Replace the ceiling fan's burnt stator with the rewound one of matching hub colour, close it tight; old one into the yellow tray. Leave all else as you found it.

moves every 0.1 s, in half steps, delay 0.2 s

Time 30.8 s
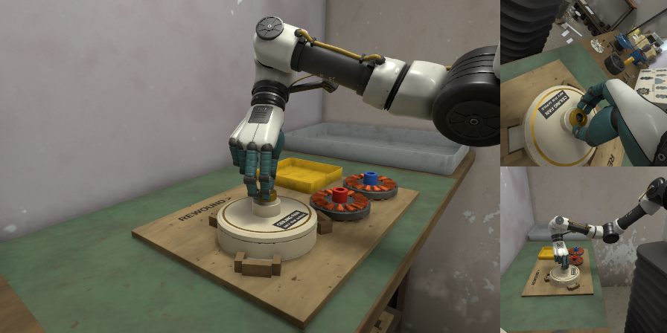C518 R506551376499600500462500408029t513523625i523568625m506567625r490542556l478542551e573513350

R501500499499576499500t502497499r500499504l500499503
R503498497499600499500r501497505l501497504
R503496497500604500500t501500500r500499506l501499505
R502496496501604501500
R499496496501600501500r500501503l500500503
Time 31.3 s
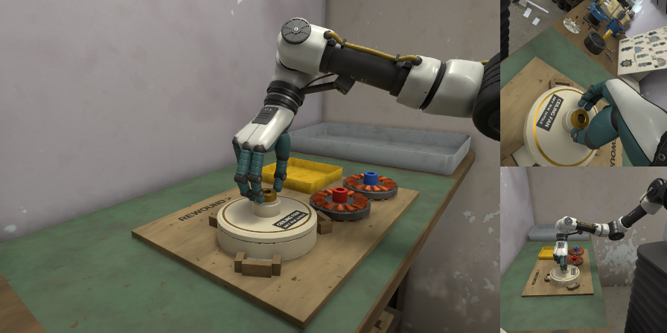C518 R506551375501600500419501442040t515518624i523573625m506574625r490540560l478539554e594512351

R497498497500598500500t500501500r500500502
R497498497500598500500r500500502l500500502
R497498497500600500500
R499498499501606501500r500500501
R497498500501606499500
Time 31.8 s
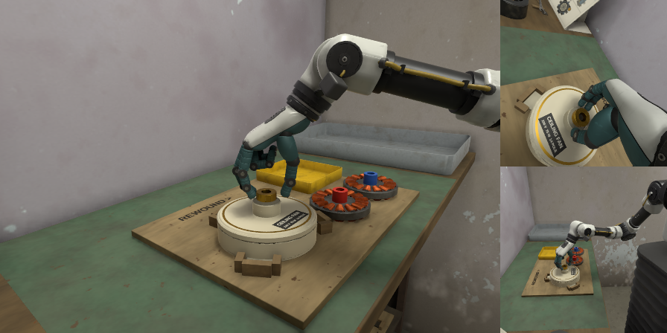C518 R506551375500600499404500526039t515519624i523573625m506574625r490540565l478539559e600521336

R499500499501610499500
R499500499500612497500
R500500497500614497500
R497498497500612497500
R497498497500612497500
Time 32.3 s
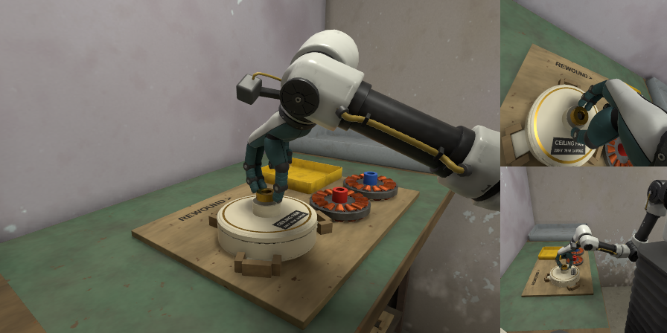C518 R506551375499600499467500594039t515519624i523574625m506574625r490540566l478539559e574534310

R499498499500610497500
R500496497500578497500
R499494496500536497500
R500496494
hold
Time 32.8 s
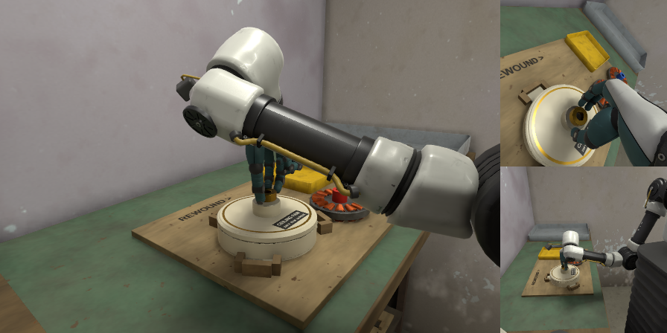C518 R506551375499600500548500588039t515519624i523574625m506574625r490540566l478539559e555530308

hold
hold
Rt500503500i500497500m500497500
Rt500505500i500496500m500496500
Rm500496500
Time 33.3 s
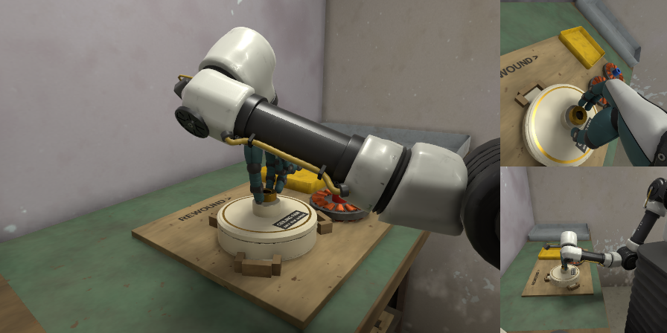C518 R506551375500600500548500587038t515520624i523573625m506574625r490540566l478539559e555530308

Rt500504500i500501500m500496500
R500496497t500504500m500496500
Rt500501500i500499500m500499500
Rt501515496i499490498m500493497r500500499l501500499
Rt503531488i499482496m500485494r500500497l501500497
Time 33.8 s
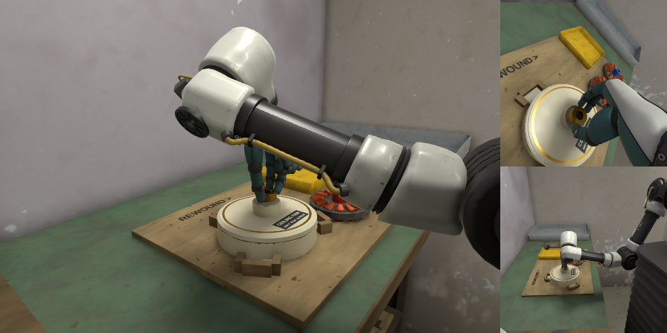C518 R506551375500600500548500587030t515526624i523573625m506570625r490540566l478539559e555530308

R500498497500498500500
R500496497500470500500t504532486i498482495m500484493r500500497
R499496499500434500500r500500497l501501498
R499498499500406500500t504534485i497480494m499483493l501501498
R499498499501390501500t505535484i497479494m499482492r500500497l500501498
R499496499501384501500t505534484r500500497l500500498
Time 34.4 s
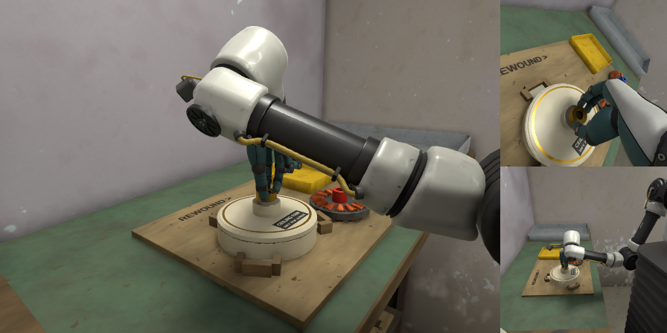C518 R506551375501600499520500598025t515530623i524571625m506568625r490540561l479540556e564533307

R497496497500384500500t505530487i498481495m500484494l500500498
R497498497500388500500t504526489i498483495m501486494r500501497l500501498
R496498496499392501500t504524491i498484496m501487495l500501498
R496498493499394501500t504522492i498486496m501488495
R495498491499398501500t504521493i499487497m500489496r499501499l500501499
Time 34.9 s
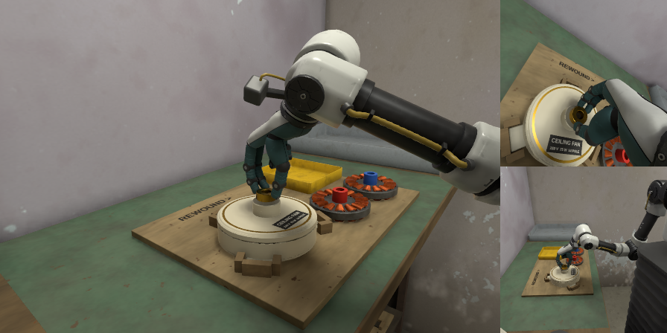C518 R507551376501600501427500568025t515529623i524571625m505568625r490541558l479541552e593528327

R496498490497400500500t504520493
R496498490497402500500t505521493r500502499
R498498491496402501500t506523493
R499498490496402501500t507525491i498487496m501488495
R499498490497400500500
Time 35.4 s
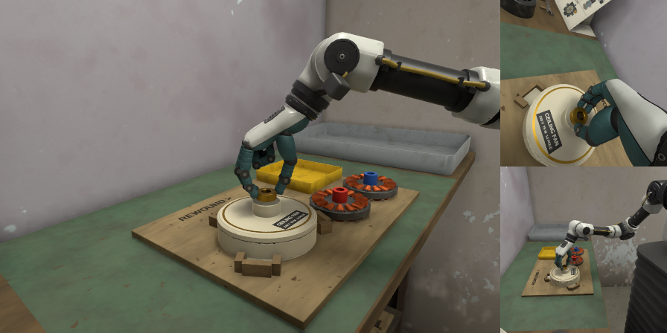C518 R506551376501600502401501484026t513528623i524569625m505568625r490542556l478542551e600512349

R501498489499394499500
R501498489499388499500t507527490
R502496487496412498500t507530488i498487496m500488495
R502496487496454498500t507532487i498486496m500488495
hold
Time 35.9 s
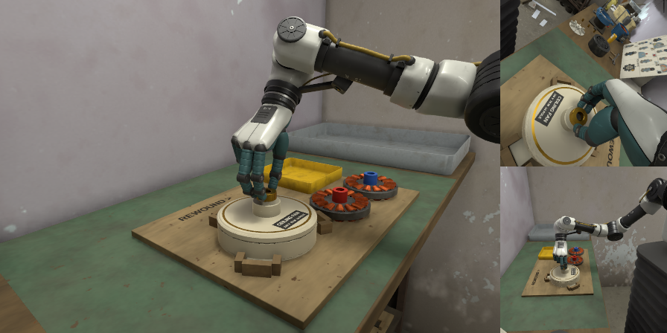C518 R505551376499600502453501412026t514527624i523569625m506566624r490543556l478542551e574513350

Rm500489496
Rt505531488
Rt504522493i499491498m500493497
R503498489497502497500t501506499i500497500m500498499
R503498489497504497500t501499500i500501500m500501500
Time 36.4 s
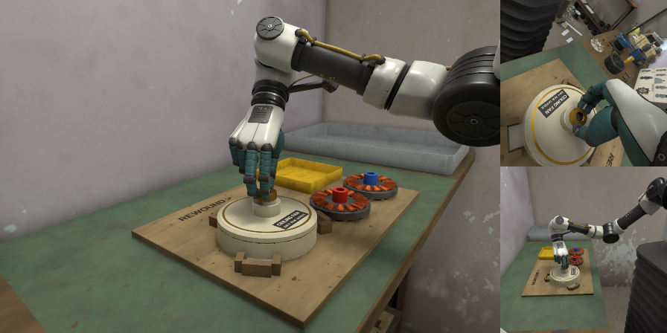C518 R505551376499600501463500407025t515527624i523568625m505566624r490543556l478542551e572513350

R505498490499508499500t501497500i500504500m500504500
R505498493499520499500t501496500i500507500m500506500
R503500494499556499500t502496499i500504500m501506500r500499502l500500503
R502500496499590499500t501497500r500498506l501498505
R503498497499604499500m501502501r500498505l501497506
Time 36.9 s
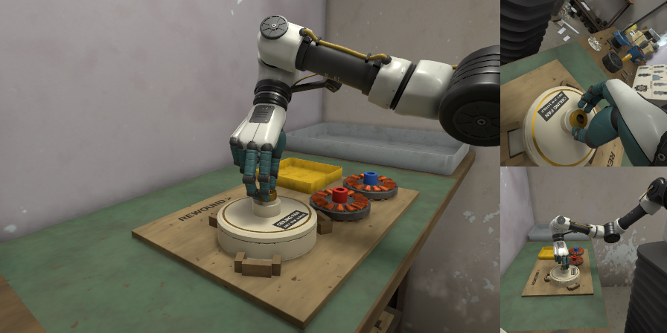C518 R506551375499600500452500412036t514521624i523573625m505571624r490543556l478542551e579513351

R502496496500604500500t500500501r500497504l500499503
R499498496500600500500t500501500r500498503l500500502
R497498497500598500500r500499503l500500502
R497498497500598500500t500501500
R497498497501600501500r500500502
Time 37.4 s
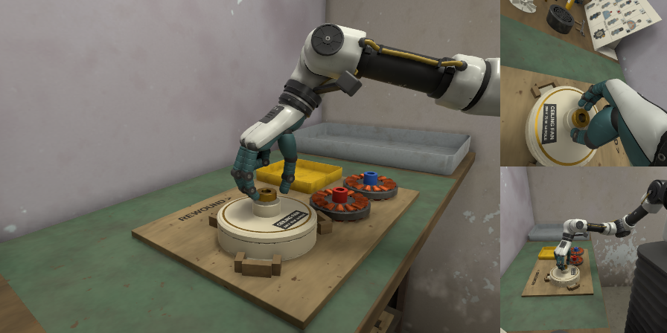C518 R506551375501600500402501482040t515519624i523573625m506574625r490539563l478540557e602513347

R499498499501602501500r500501501l500500501
R499498499501606499500r500501501
R499498499501608499500r500501501l500499501
R497500497500612497500
R499500499500612497500
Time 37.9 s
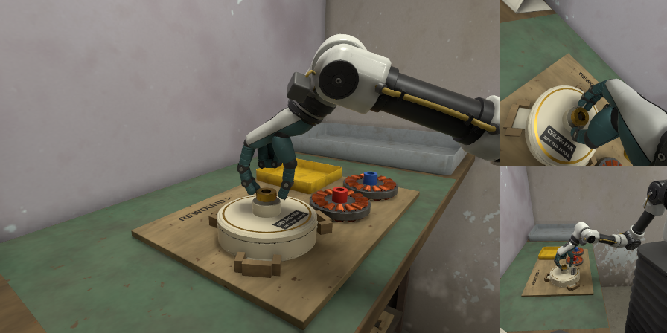C518 R506551375499600500426500567039t515520624i523573625m506574625r490540565l478540559e589531322

R497500497500614497500
R499500496500614497500
R499498496500612497500
R499496496500596497500
R499496496500556497500
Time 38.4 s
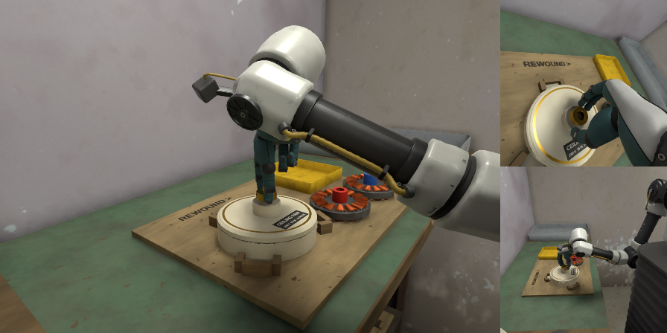C518 R506551375499600500516500599039t515520624i523573625m506574625r490540566l478539560e561532307

hold
hold
hold
Rt500504500i500498501m500496500
Rt500505500i500497501m500495500
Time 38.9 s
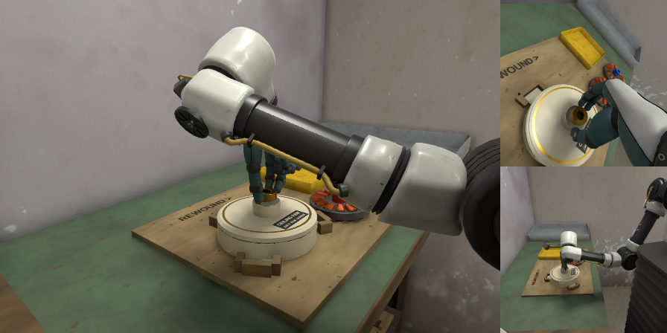C518 R506551375500600500548500588039t515520624i523573625m506574625r490540566l478539560e555530308

Rt500505500i500496500m500495500
Rt500505500i500500499m500495500
Rt500502499i500497499m500498499
R500496497t501516496i499490498m500491497r500500498l501501498
Rt503533486i498480495m499483492r500500497
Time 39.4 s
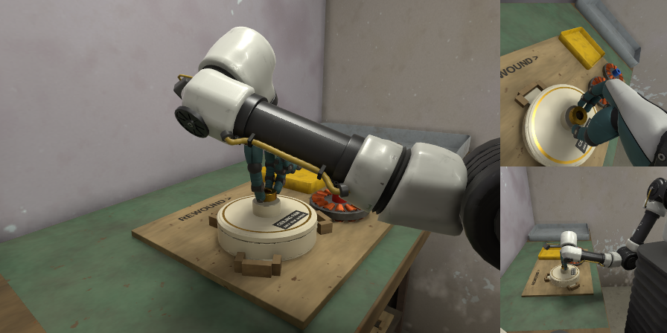C518 R506551375500600500548500588030t515526624i524572625m506569626r490540566l478539560e555530308

Rt506547474i497473490m499475487l501500497
R500496497500498500500t505541479i497476492m499478490r500500497l501500497
R500496497500470500500t504535485i497479494m499481493r500500497
R499496499500434500500t505534485i497479494l500500498
R499496499500408500500t504531486i498480494m499483493r499500497l500500498
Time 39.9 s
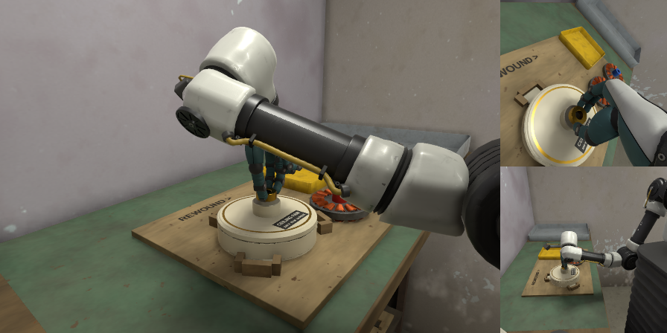C518 R506551375500600500541500591025t515529624i524570625m507568625r491540562l479539556e556531308

R500496497499392501500t503524491i499484496m499487495l500500498
R497496497500384503500t503517495i499488497m499490496r500501497l500501498
R497496497501382501500t503515496m500491497r500501497l500501498
R497494494501386501500i498489498l500501498
R496494493499392501500t503514496i498490498m500492497r500501499
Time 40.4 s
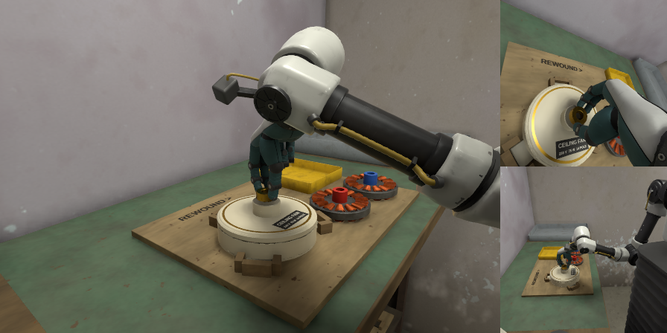C518 R507551376500600500450500586026t515528624i524570625m506568625r490541558l479540553e582533315

R498494491497396500500t503516495i498489497m500490496l500501499
R498494491497396500500t504520494i499487497m500488496r500502499
R498494491499398501500t505524492i499485496m500486495
R499494490497402503500t506527491i498484496m500485494
R499494490497404500500t507526491i498485496
